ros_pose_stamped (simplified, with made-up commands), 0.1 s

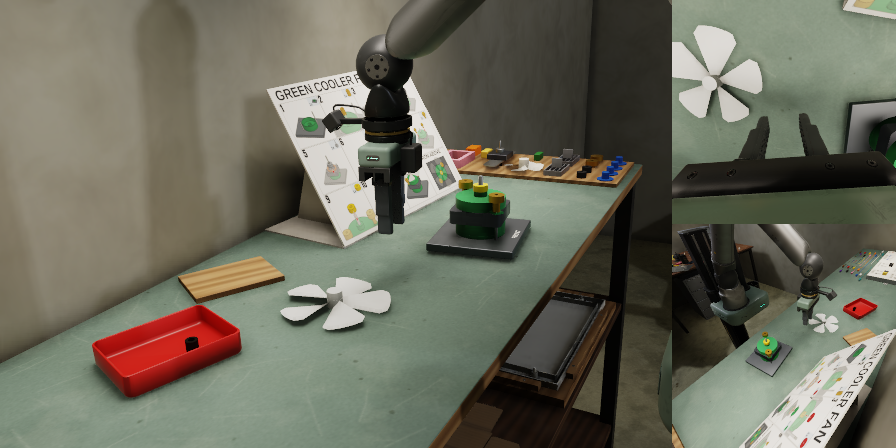R 518 55 93, 0 0 -100, 12 -99 0, 36. Base. Camera 79 846 404, 53 -78 -33, -84 -54 -7
pose: {position: {x: 0.5185, y: 0.0549, z: 0.0933}, orientation: {x: 0.998, y: 0.062, z: -0.002, w: 0.001}}
gripper: {position: 0.0359}
base: {forward: 0.0000, left: 0.0000, turn_left: 0.000}

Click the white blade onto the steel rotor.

pose: {position: {x: 0.5307, y: 0.0992, z: 0.0757}, orientation: {x: 0.998, y: 0.062, z: 0.000, w: -0.001}}
base: {forward: 0.0000, left: -0.0002, turn_left: 0.000}
